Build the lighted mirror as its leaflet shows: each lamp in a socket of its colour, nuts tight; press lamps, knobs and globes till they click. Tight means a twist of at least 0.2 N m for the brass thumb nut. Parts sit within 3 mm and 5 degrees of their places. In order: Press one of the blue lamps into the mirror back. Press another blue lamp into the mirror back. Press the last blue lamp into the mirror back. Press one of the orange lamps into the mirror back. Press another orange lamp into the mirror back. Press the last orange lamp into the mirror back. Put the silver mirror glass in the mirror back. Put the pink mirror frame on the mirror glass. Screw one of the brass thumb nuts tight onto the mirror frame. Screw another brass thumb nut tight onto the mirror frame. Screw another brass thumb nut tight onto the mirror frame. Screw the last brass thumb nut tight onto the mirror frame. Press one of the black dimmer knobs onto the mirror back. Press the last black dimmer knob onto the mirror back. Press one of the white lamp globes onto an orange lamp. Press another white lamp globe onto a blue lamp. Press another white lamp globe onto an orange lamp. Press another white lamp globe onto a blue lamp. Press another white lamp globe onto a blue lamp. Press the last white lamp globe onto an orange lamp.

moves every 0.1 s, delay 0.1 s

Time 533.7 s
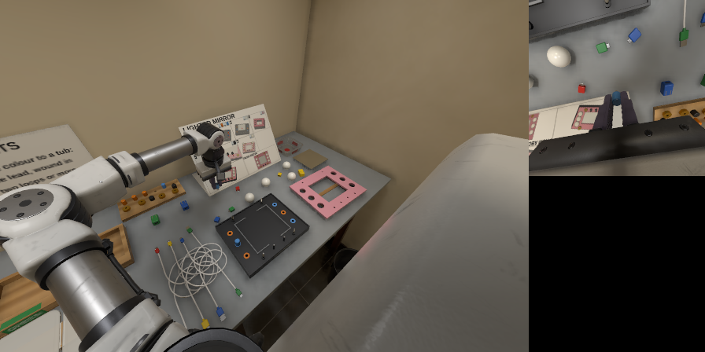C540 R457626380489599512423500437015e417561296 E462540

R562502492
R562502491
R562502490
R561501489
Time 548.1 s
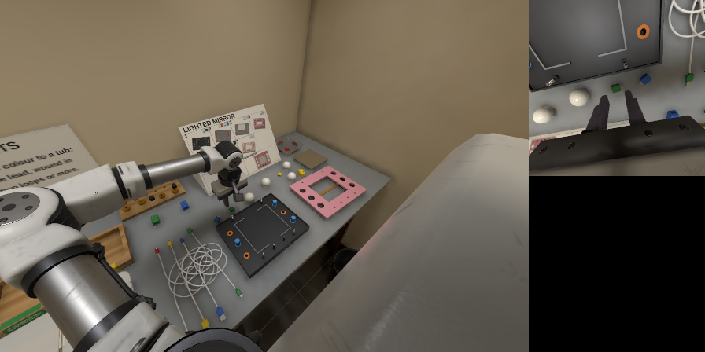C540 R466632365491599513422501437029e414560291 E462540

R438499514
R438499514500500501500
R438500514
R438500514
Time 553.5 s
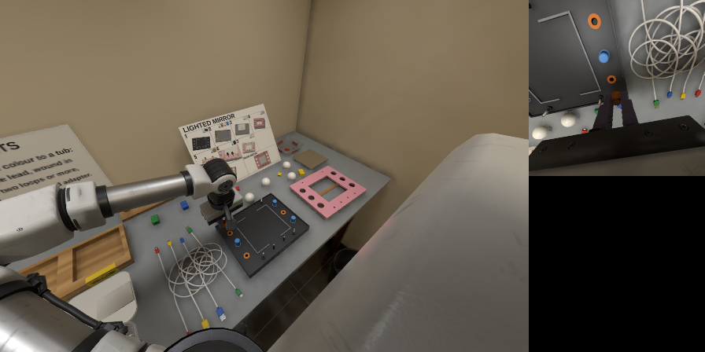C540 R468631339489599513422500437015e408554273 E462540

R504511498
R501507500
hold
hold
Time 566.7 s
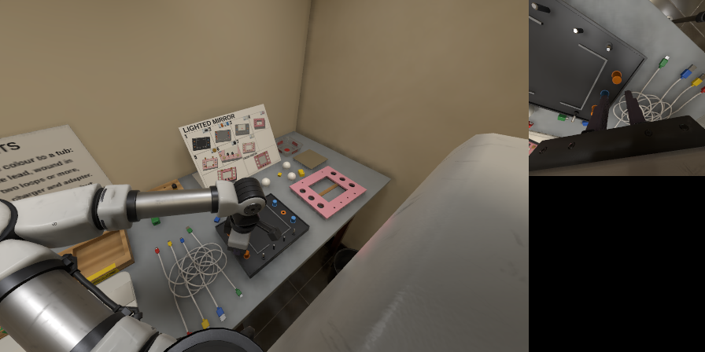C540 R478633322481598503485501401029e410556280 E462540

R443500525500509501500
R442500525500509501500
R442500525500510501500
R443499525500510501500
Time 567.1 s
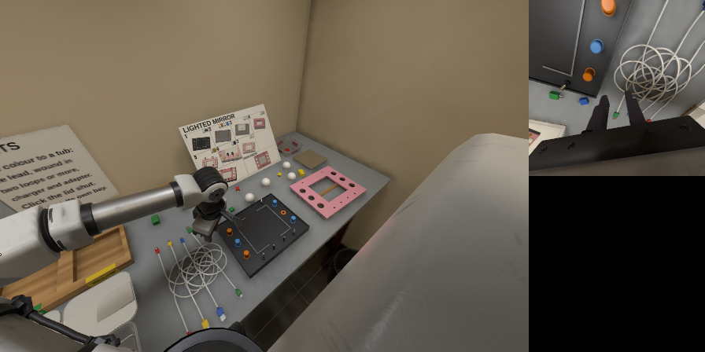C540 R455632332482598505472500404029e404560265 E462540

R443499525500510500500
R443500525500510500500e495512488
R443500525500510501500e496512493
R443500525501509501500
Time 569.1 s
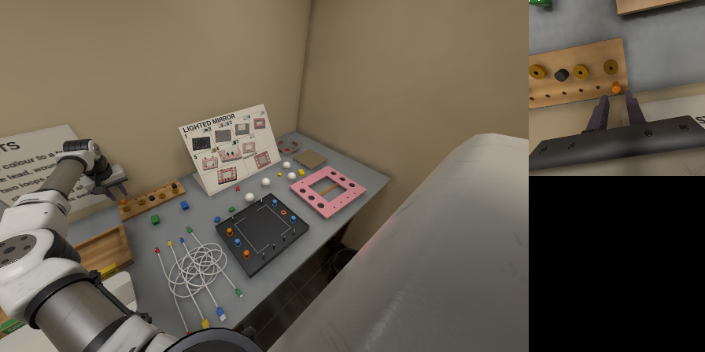C540 R360634375488598515425500433029e407577285 E462540

R500500500
R500502500
R500508499
R500515499499500500500
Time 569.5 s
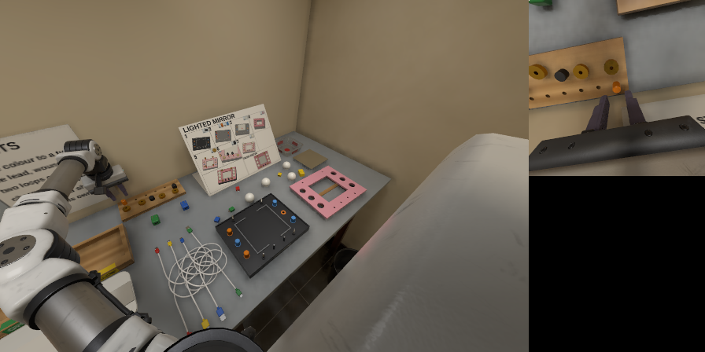C540 R360634375487598515425500433029e407577285 E462540

R499519499
R500519500500500500480
R500513500
R500505500500500500500
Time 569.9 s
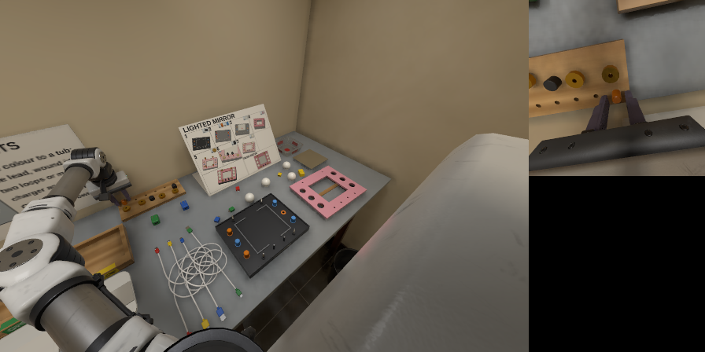C540 R360642374487598514425500433029e407581285 E462540

R500501500
hold
hold
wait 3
R500493500
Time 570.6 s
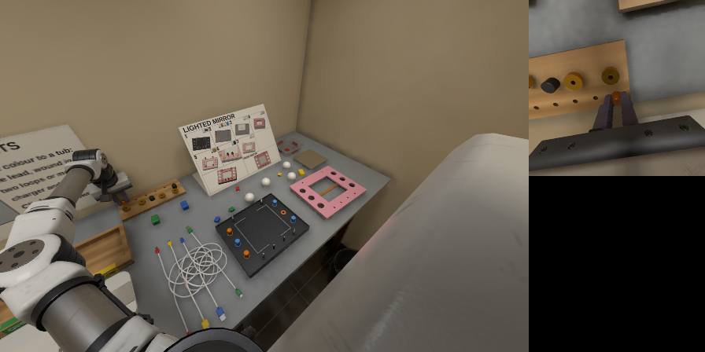C540 R360642374487598514425500433015e407581285 E462540

R500485500
R502474500
R506469500
R518474499
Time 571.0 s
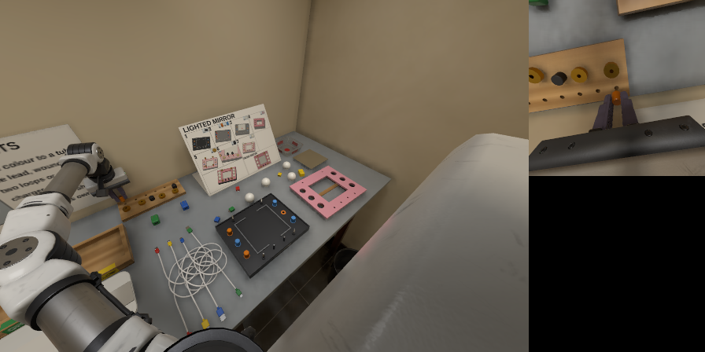C540 R361635375487598514425500433015e407578285 E462540

R533484497
R549494496
R559498495500501499500
R564500495
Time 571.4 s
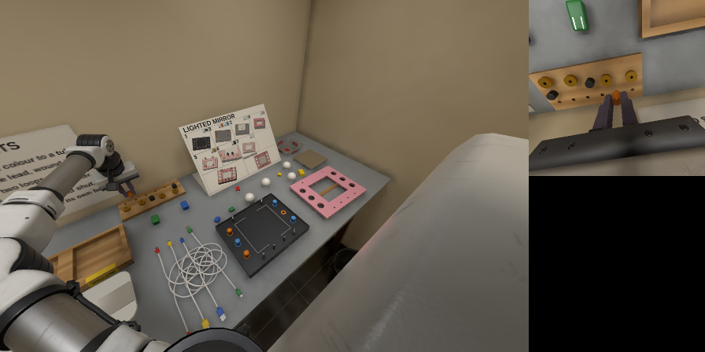C540 R376629373487598514425499433015e405573278 E462540

R565500495
R566501496
R566501496500501499500
R566501496e501498502
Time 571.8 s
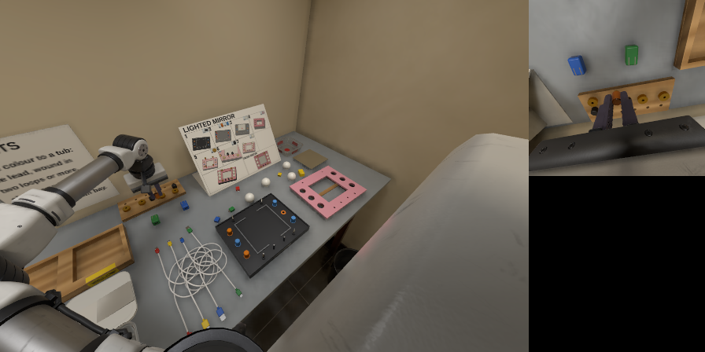C540 R403629371487598514425500434015e403569272 E462540

R565501495e503497508
R566501495e505495512
R565500495500501500500
R565500495
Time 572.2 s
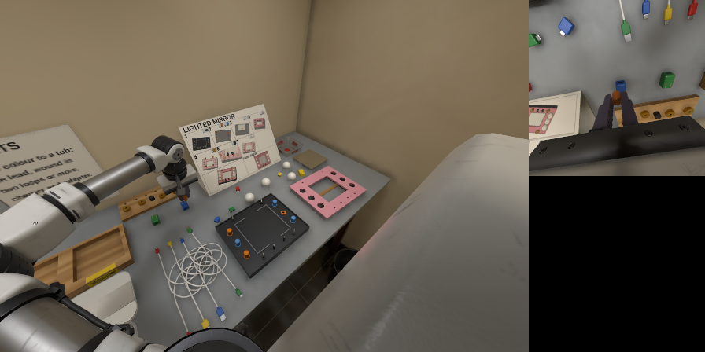C540 R429629368487598514424500435015e405567275 E462540

R565500496
R565501496499501499500
R565501495
R565500494500501499500
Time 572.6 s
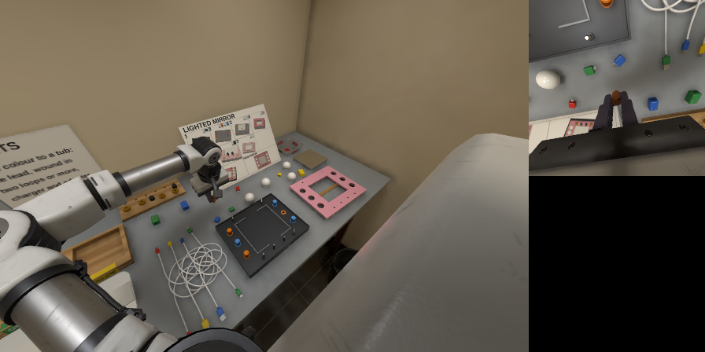C540 R456629366487598514424499436015e409564284 E462540

R565500495
R565500495
R565501495500501500500
R565501494
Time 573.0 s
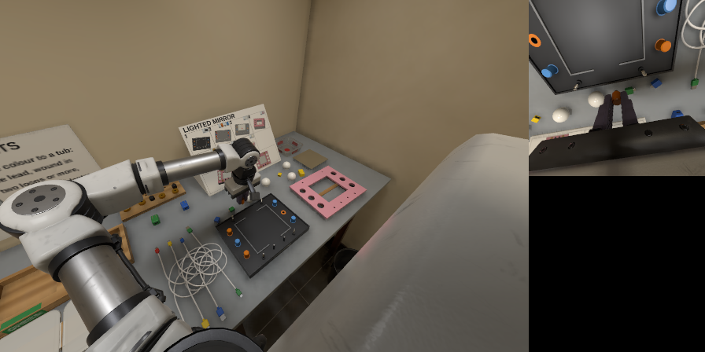C540 R483629364488598514423500436015e418562298 E462540

R564500495
R561500495500501499500
R555501496
R540505496
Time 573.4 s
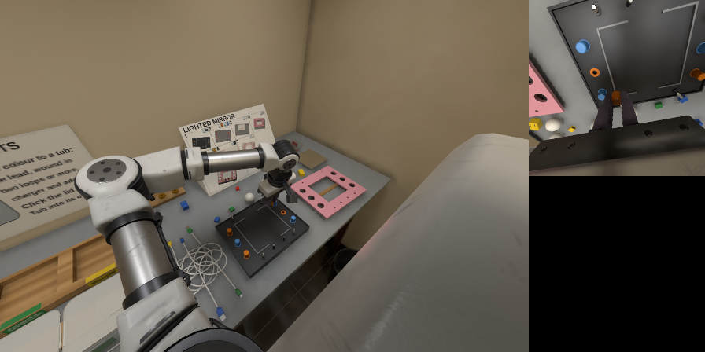C540 R508630362488598515422500437015e433561313 E462540

R525509498
R511511499
R504510500
R501507500
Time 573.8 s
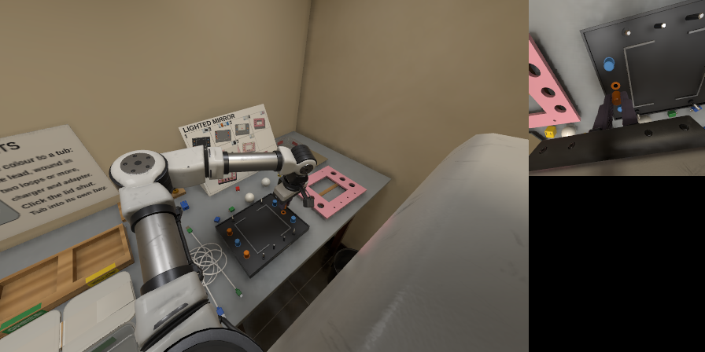C540 R518633361488598515422500437015e441562320 E462540

R500503500
hold
hold
R499504500
R499508500
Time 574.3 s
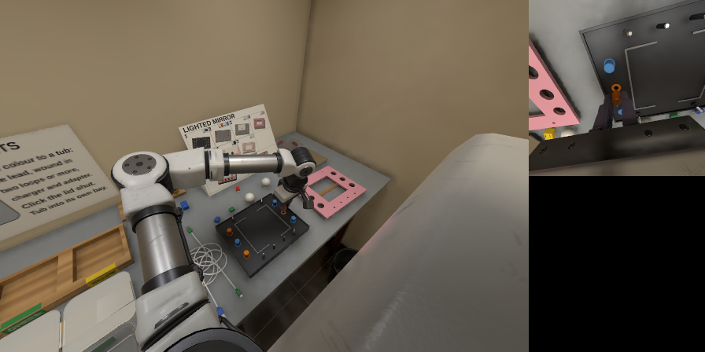C540 R518634361488598515422500437015e441563320 E462540

R499511501
R500510501
R500510500
R500509499
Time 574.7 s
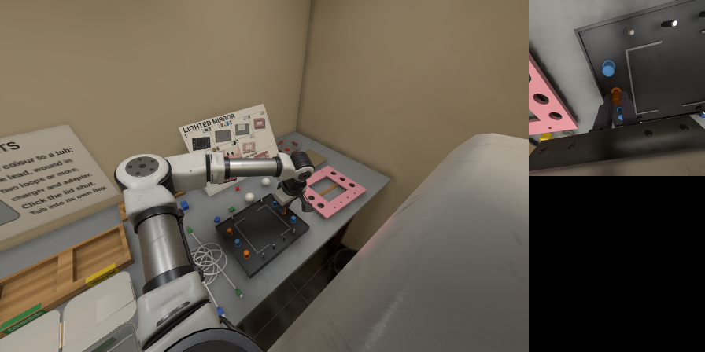C540 R518639361488598515422500437015e441565320 E462540

R500507500
R500505500
R499503500
R499500500
R499499500
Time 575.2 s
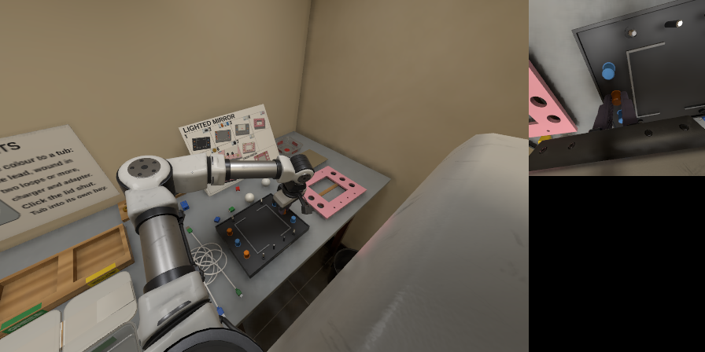C540 R518640361488598515422500437015e441566321 E462540

hold
hold
R499499500500500500515
R499499500500500500511
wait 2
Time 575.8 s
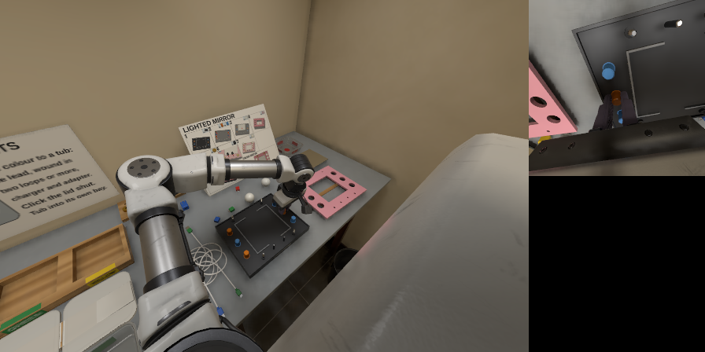C540 R518640361488598515422500437016e441566321 E462540

hold
hold
R501496500
R501488500
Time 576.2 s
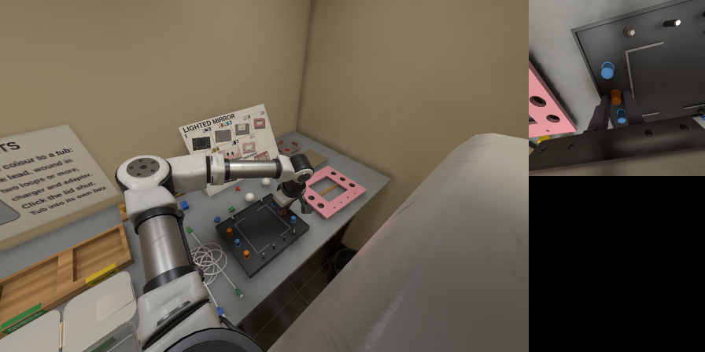C540 R517640361488598515422500437026e441566321 E462540

R500481500
R500479500e500493498
R500483500
hold
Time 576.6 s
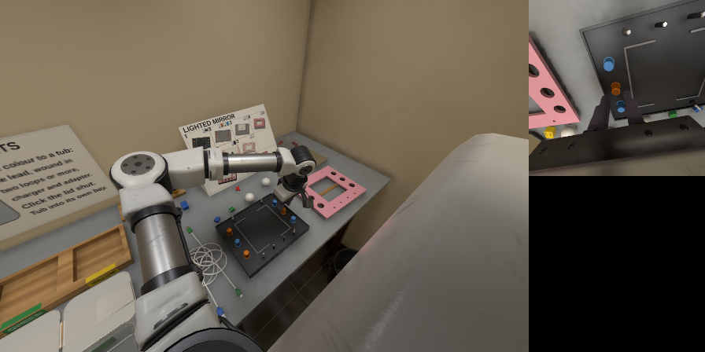C540 R518632361488598515422500437026e441563320 E462540

hold
hold
R500500500
B499498499
B499493497
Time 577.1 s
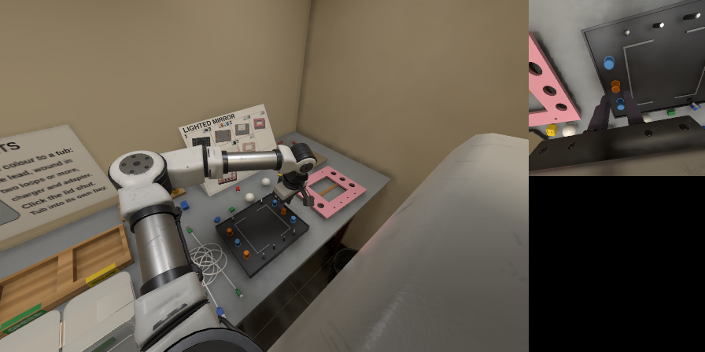C540 R518631361488598515422500437026e441563320 E462540

B499486495
B500480494
B499476492
B499471490
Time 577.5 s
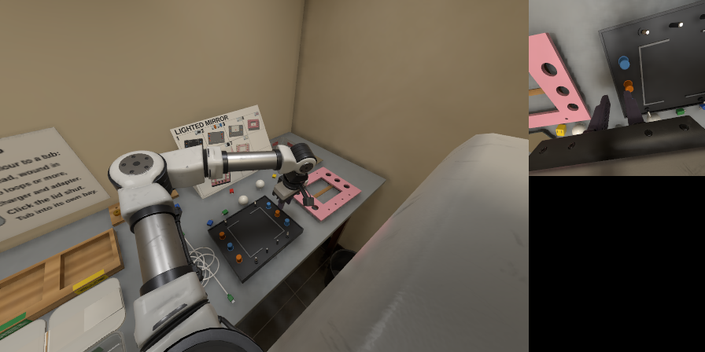C540 R518631361488598515422500437026e440563318 E462540

B498467488
B498463487
B498461486
B498458485
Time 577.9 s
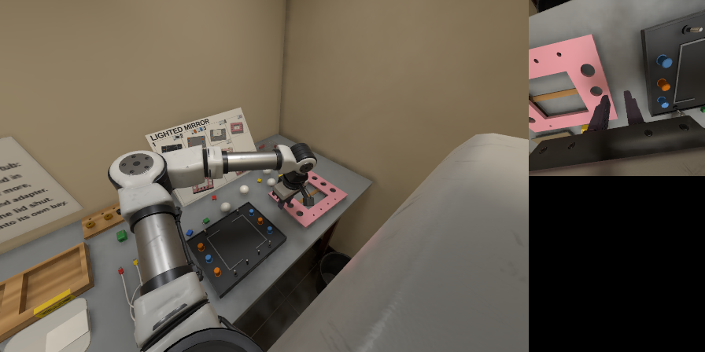C540 R518631361488598515422500437026e439563318 E462540

B498456485
B498455485
B498456484
B497456484
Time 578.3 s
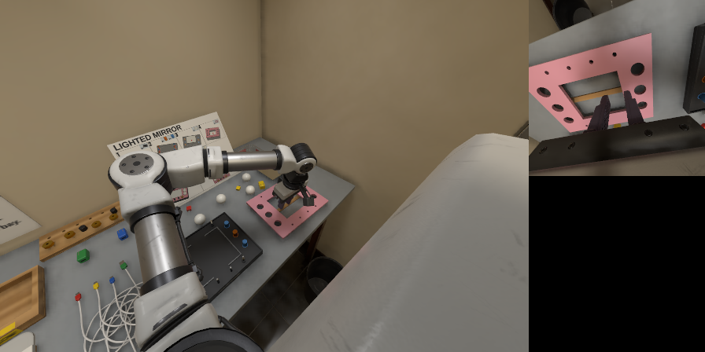C540 R517631361488598515422500437026e438563318 E462540

B497457485
B498459486
B499462487
B499466488
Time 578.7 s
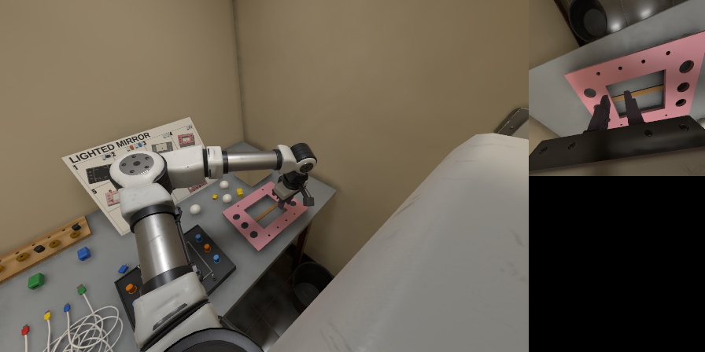C540 R517631361488598515422500437026e439563318 E462540

B498470489
B498474491
B499479493
B500484495
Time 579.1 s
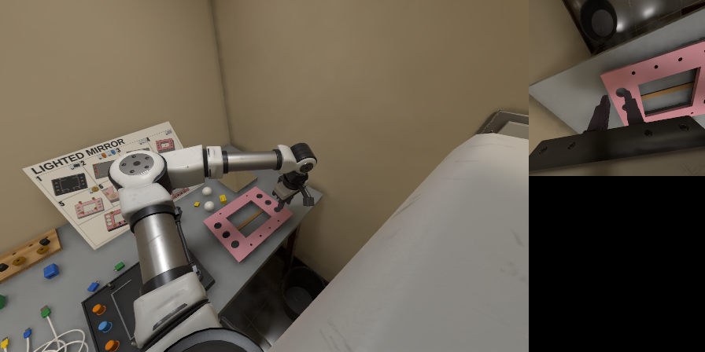C540 R517631361488598515422500437026e440563319 E462540

B500490496
hold
hold
hold
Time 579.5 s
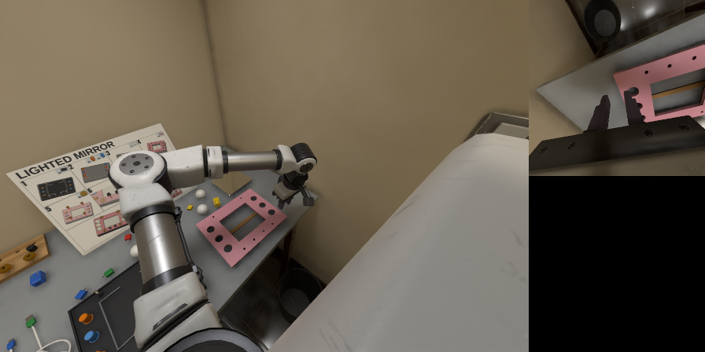C540 R517631361488598515422500437026e441563320 E462540

hold
hold
R499494501501499500500
R497488504503496499538
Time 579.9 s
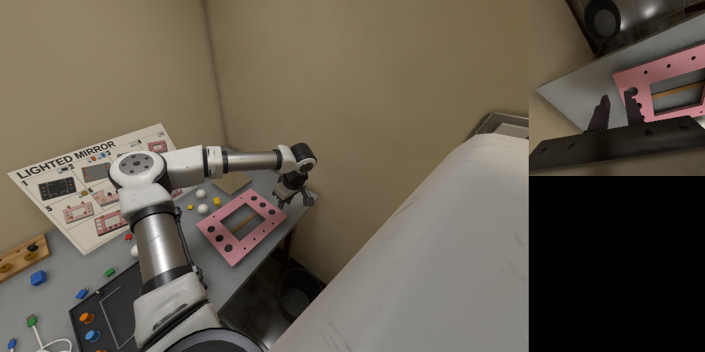C540 R517631361488598515422500437026e441563319 E462540

R492487512508490499500
R485491520514483498500
R479495527519476497500
R476498531522472496500
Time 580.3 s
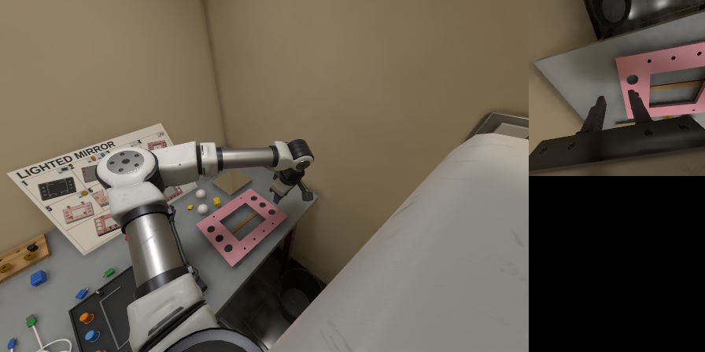C540 R513627367487595526435512425047e439559317 E462540

R474500533523470495500
R474500533524470495500
R473500533524470496500
R473499532524470496500
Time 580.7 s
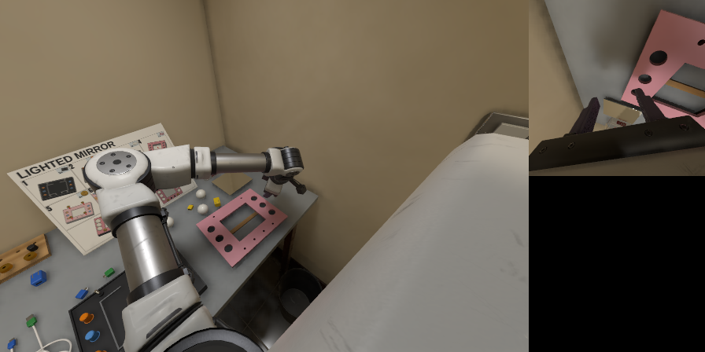C540 R503627380476584548472542414064e436558315 E462540

R473499531524469496500
R472499530524469496500e509515511
R472499530524470497500e511518513
R472499529524470497500
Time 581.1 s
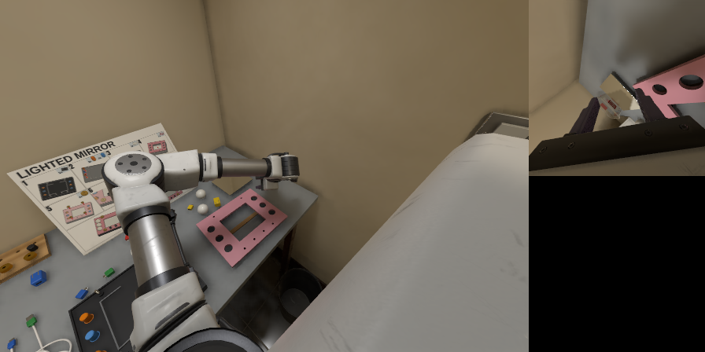C540 R491626393456568559511570429064e439562318 E462540

R474500526523472497500
R477502522520475497500
R485509515514483498500e516510511
R492515508508490499500e514502508
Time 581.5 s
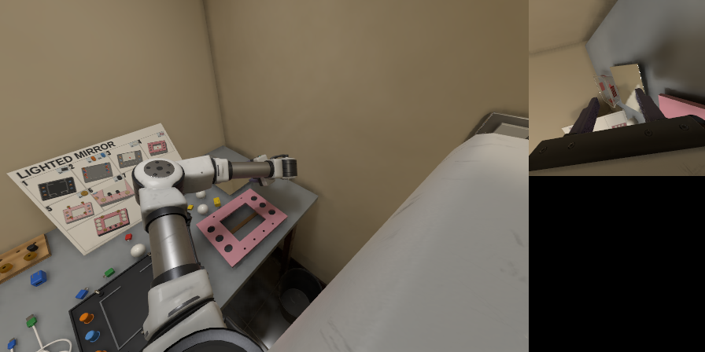C540 R481627404436552557536585462064e444569323 E462540

R497514503e508499504
R499511501
hold
hold
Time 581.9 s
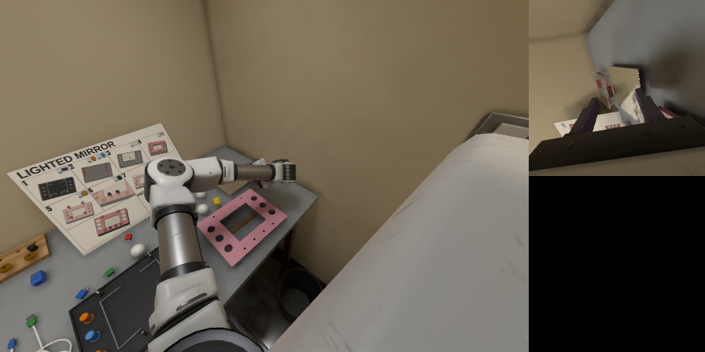C540 R480632405434550556538587468064e448570326 E462540

hold
R500500500
R499502500
R498503501
R498504501500501500500
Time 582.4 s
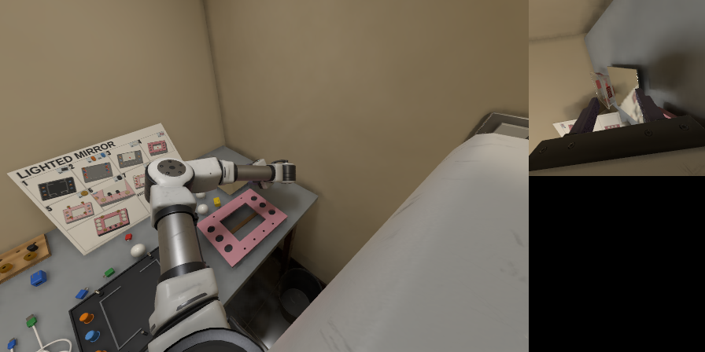C540 R480633405434550556538587468064e448571326 E462540

R498504501
R499504501
R499504501
R499504500
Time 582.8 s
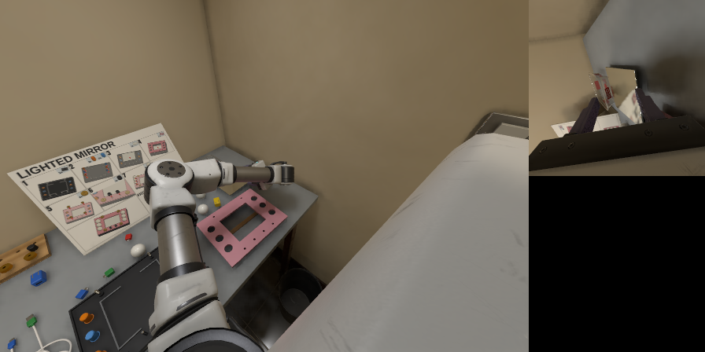C540 R479634406434550556538587467064e448572325 E462540

R499504500
R500504500
R500505500
R500505500
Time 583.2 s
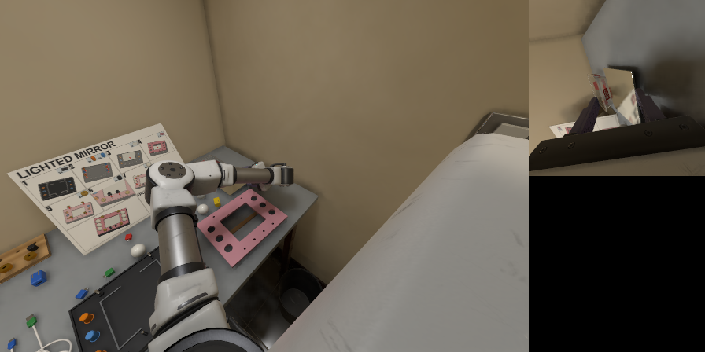C540 R479636406434550556538587467064e448572326 E462540

R500505500
R500505500
R500505500
R500505500
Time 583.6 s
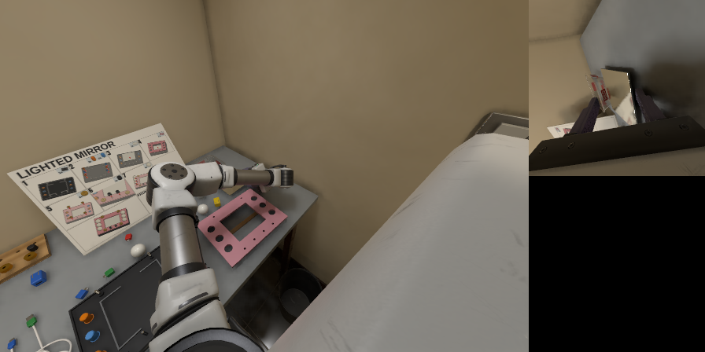C540 R479638406434550556538587467064e448574326 E462540

R500505500
R500500500
hold
hold
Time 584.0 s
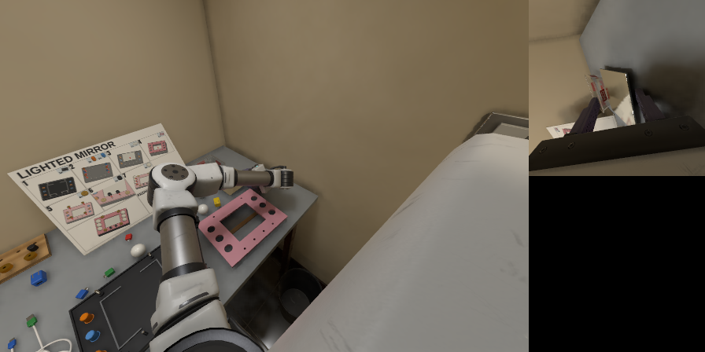C540 R479639406434550556538587467063e448574326 E462540

hold
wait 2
R497500502
R494500504
R492500506
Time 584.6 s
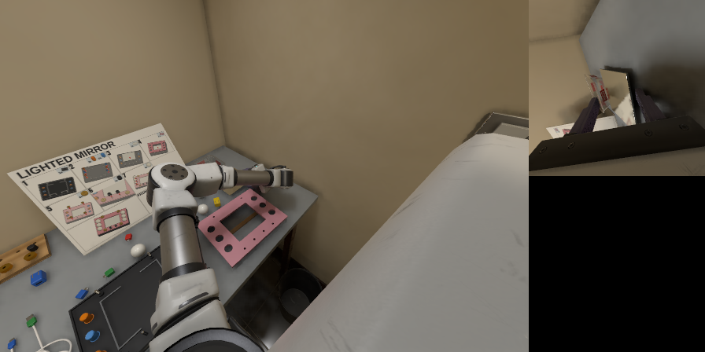C540 R478639406434550556538587467064e448574326 E462540

R494500505500501500460
R496500504500501500460
R498500502500500500460
R500500501500500500460
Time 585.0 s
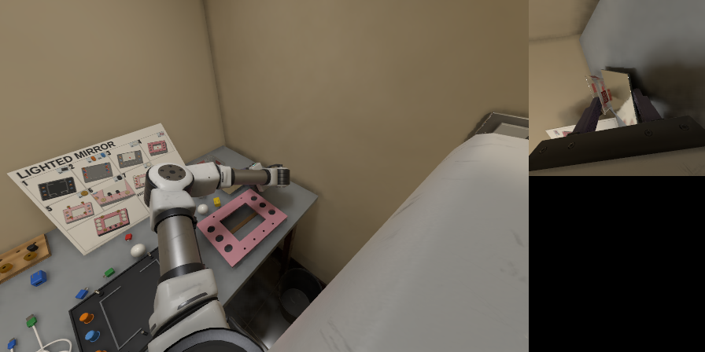C540 R476639408435550557538586467050e447574325 E462540

R501500499500500500460
R500500499501500500472
R500500500
R500500500500500500500
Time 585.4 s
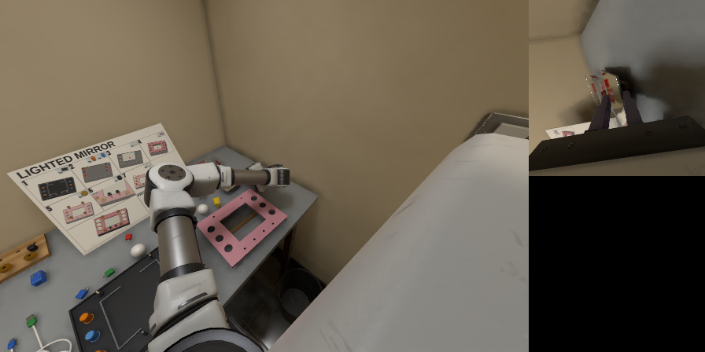C540 R476639408435550557538587467016e447574325 E462540

hold
hold
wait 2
R499495501
R497489503
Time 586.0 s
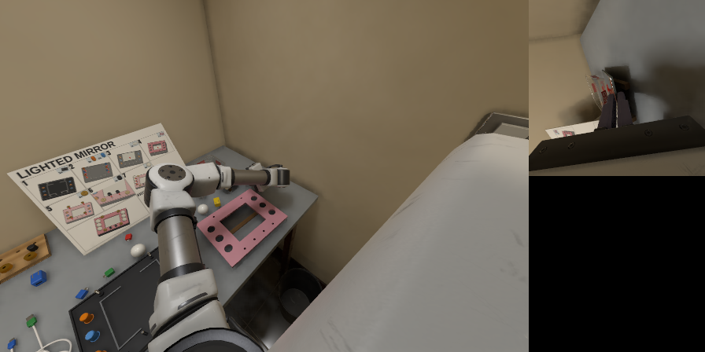C540 R476639408435550557538587468005e447574325 E462540

R495485504498500498500
R494484505496500496500
R492482507492500491500
R490481508488500486500
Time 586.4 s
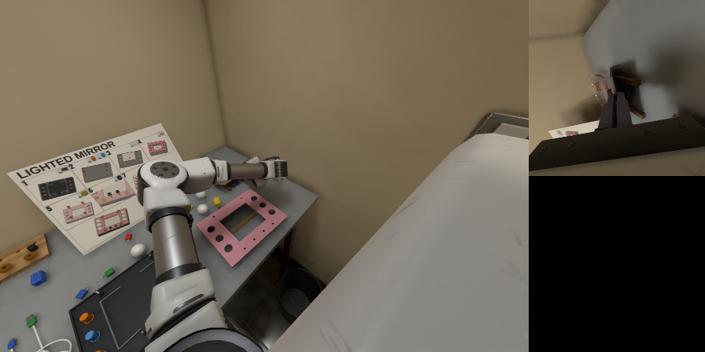C540 R474633410437554555541584464004e445571324 E462540

R488482509486500484500
R487483511485500483500
R486484512485500483500
R485485512486500484500
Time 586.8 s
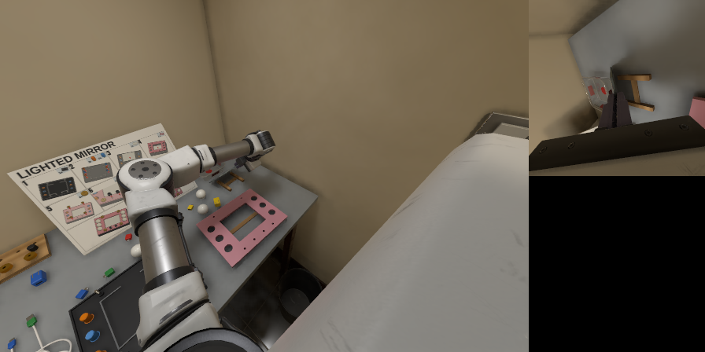C540 R469625414452577542559563450004e440568321 E462540

R485488513486500485500
R485490513487500485500
R485492512488500487500
R486494511490500489500
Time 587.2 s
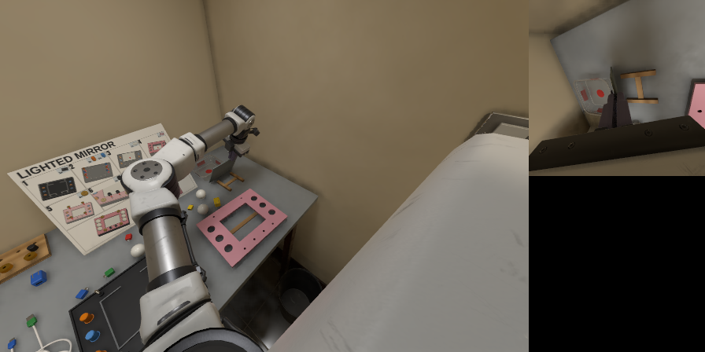C540 R463620419471592525570538440004e442568322 E462540

R488496510491500491500
R490498509493500492500
R493500505
R497501502499500499500
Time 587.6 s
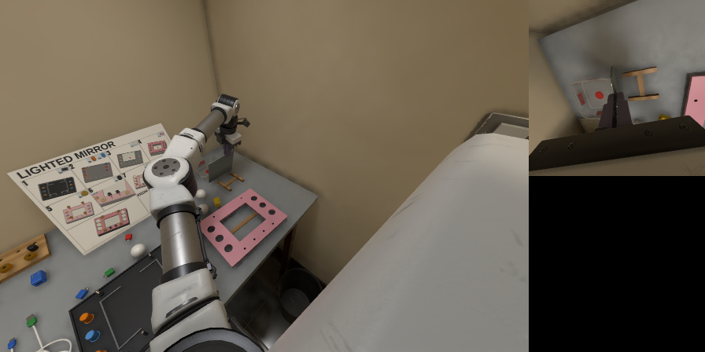C540 R458617423485598514574521436004e450570326 E462540

hold
hold
R500502500499500501515
R500502500499500501506
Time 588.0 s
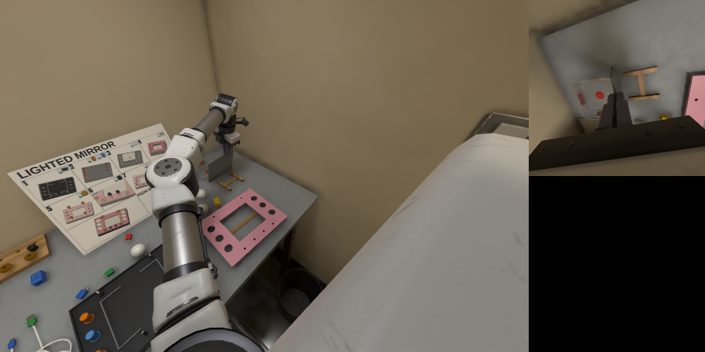C540 R458617423485598514574521436004e450570327 E462540

hold
R500501500
R500500500500500500500
hold
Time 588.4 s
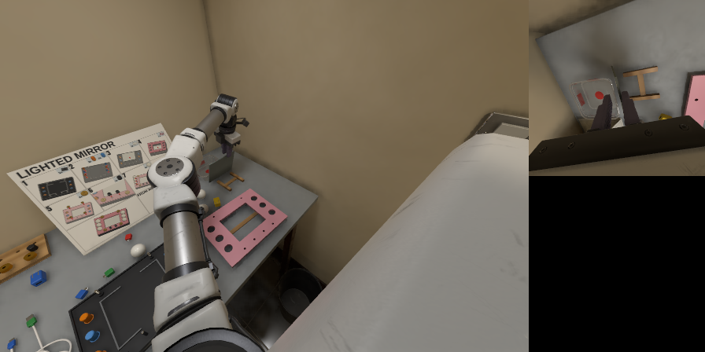C540 R458618423484598513574521436015e451570327 E462540

hold
R497502498
R495504495
R493506494
